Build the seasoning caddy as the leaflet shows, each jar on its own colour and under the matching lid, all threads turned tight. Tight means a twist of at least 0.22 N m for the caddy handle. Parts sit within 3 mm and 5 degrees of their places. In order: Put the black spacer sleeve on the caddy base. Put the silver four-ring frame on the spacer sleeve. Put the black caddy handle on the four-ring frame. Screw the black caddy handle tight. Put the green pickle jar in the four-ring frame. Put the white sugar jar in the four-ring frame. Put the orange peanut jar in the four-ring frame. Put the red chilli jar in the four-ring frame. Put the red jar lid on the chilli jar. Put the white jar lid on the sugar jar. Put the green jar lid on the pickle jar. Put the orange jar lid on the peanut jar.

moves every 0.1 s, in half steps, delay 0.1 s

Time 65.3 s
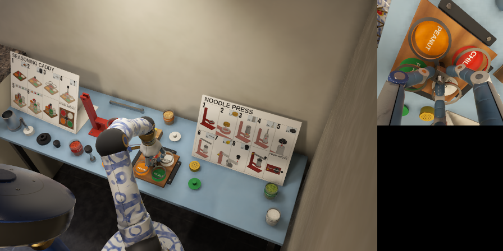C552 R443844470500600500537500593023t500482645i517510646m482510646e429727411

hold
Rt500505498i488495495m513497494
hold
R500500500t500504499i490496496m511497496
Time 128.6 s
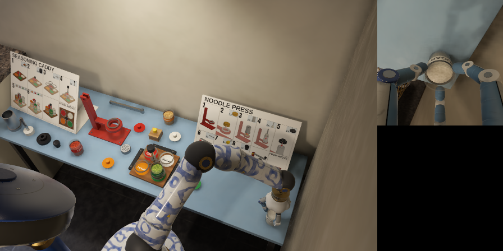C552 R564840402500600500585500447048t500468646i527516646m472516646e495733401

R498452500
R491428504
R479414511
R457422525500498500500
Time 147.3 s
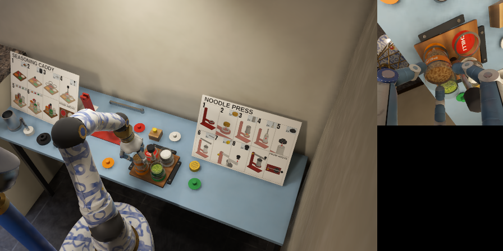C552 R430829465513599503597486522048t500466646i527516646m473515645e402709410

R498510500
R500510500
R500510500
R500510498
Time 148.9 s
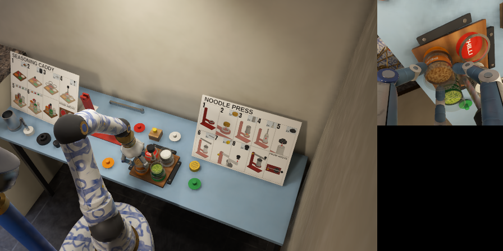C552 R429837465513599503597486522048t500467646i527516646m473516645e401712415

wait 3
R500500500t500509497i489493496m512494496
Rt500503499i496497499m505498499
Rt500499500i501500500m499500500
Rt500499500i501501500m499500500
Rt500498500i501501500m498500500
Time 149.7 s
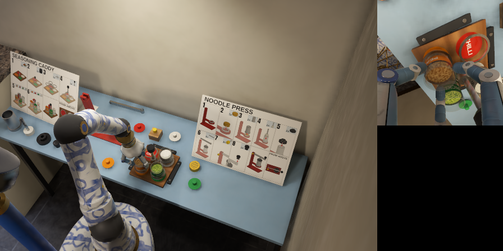C552 R429837465513599503597486522052t500466646i529517646m471517646e401712415

Rt500498500i501501500m498501500
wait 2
Ri502501500m499501500
Rm498501500
Rt500499500i502501500
Rt500499501m498501501
Rt500499501
hold
Ri501500500
R500498500t500498500i503501500m499501500
R498480501t500496500i504502500m497502500
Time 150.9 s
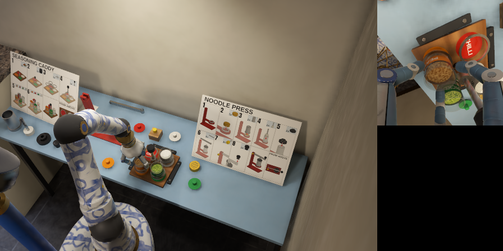C552 R429837465513599503597486522059t500462647i532519646m467519647e401712415

R491460504t500496500
R467452511
R440452521
R419466530500500502500
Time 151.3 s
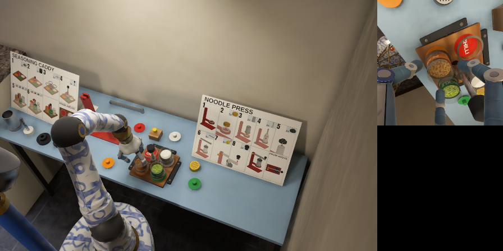C552 R424828467513599503597486522067t500459647i536521646m464521647e399709408

R410484534499500504500
R405494535499500506500
R403498535498500508500
R405500535498500510500
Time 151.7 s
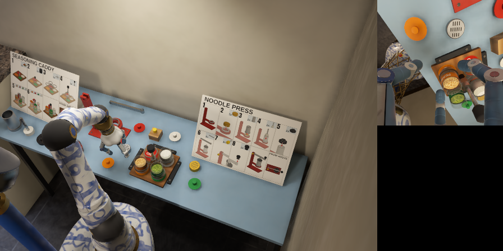C552 R404825475511599502597489522067t500458647i536521646m464521647e392712410

R405498537498500510500
R405498535500500508500
R407498536500500508500
R407498536500500508500
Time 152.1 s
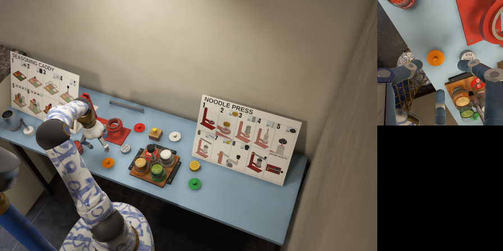C552 R383824483505600501597495522067t500458647i536521646m464521647e384718415

R407500536500500508500
R406502533500500508500
R410506534
R430514527
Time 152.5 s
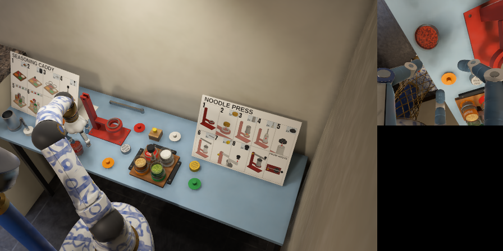C552 R362824490501600500598500522067t500458647i536521646m464521647e377727421

R457520519
R480514508
hold
R500500500
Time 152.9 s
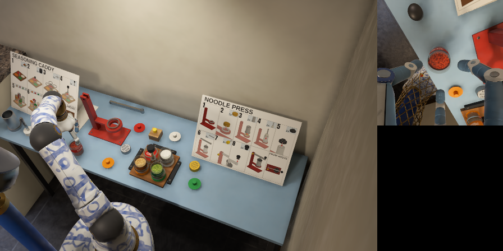C552 R353828494500600500598500522067t500458647i536521646m464521647e374731423

hold
R500502500
R500518500
R500536500
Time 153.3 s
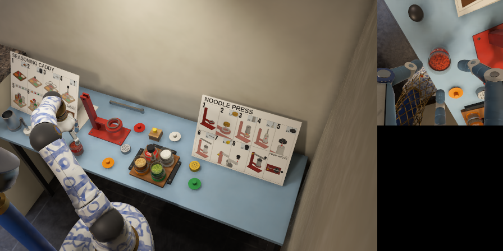C552 R353828494500600500598500522067t500458647i536521646m464521647e374732423

R500542502
R500540500
R500532500
R502524499
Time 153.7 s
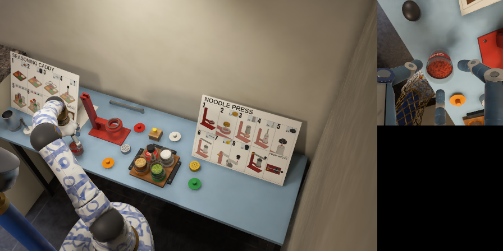C552 R353837494500600500598500522067t500458647i536521646m464521647e372736426

R502514500
R500504500
hold
hold
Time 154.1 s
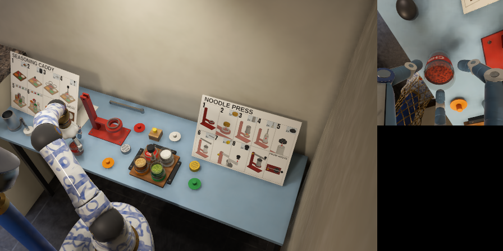C552 R353840494500600500598500522067t500458647i536521646m464521647e372736426

Rt500502500i499499500m502499500
Rt500508500i494496500m507496500
Rt500502500i499499500m501499500
Rt500505499i494496499m506496499
Rt500502500i499499500m502499500
Rt500505500i496498500m504497500
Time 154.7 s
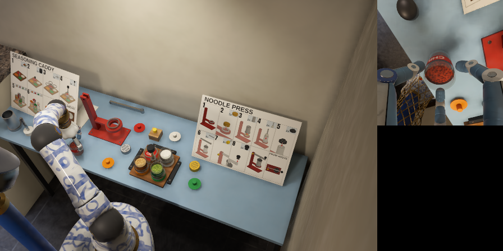C552 R353840494500600500598500522057t500464646i532518646m469518646e372736426

Rt500504500i497498501m504498500
Rt500504500m503498500
Ri498499499m503498499
Rt500507498i492495497m509495497
Rt500512496i485492494m515491494
Rt500513496i485491495m516491494
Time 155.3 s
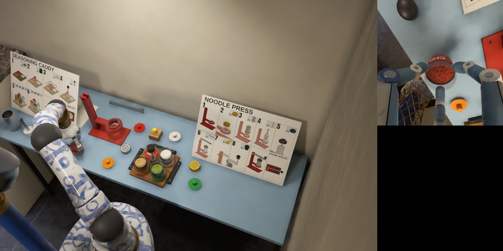C552 R353840494500600500598500522048t500468646i528516646m473516646e372736426

Rt500512496
hold
R500496500m514491495
R502476500i486492495
R506454499
R523434497500494500500
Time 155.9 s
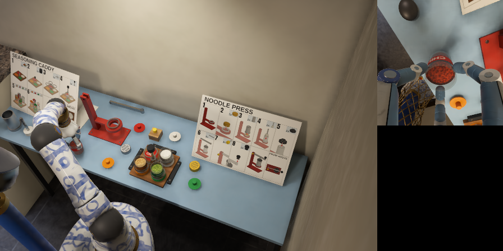C552 R353835494500600500598500522048t500468646i528516646m473516646e373734425

R545424494498490500500
R572438492498486500500
R589460490500482500500
R599478488500480500500
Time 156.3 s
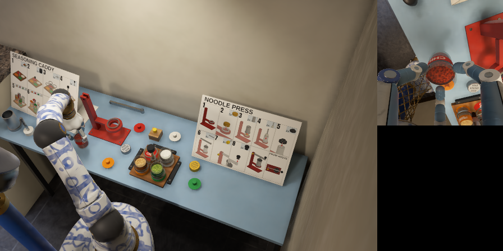C552 R368822492499600500595501532048t500468646i528516646m473516646e383723420

R604488487499478498500e541472491
R603492489499478498500
R601492489498478500500
R604492487500476500500t500511496i487492495m513492495
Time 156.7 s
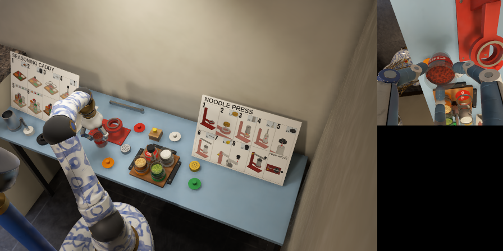C552 R391820489499600500588501548048t500468646i528516646m473516646e393717419

R602492487500476498500
R601492489499478498500
R603494489499478498500i486491495m514492495
R604494487500478500500t500512496m515491494
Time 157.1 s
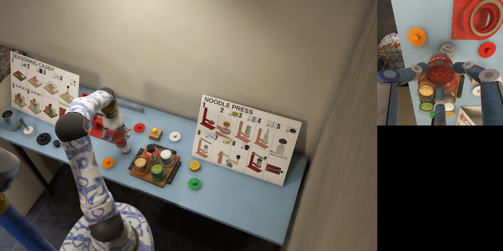C552 R414819487500600500577500563048t500468646i528516646m473516646e404714418

R602496487500480500500
R599508488499482498500
R589524490499484498500i485491494
R559538493500490500500
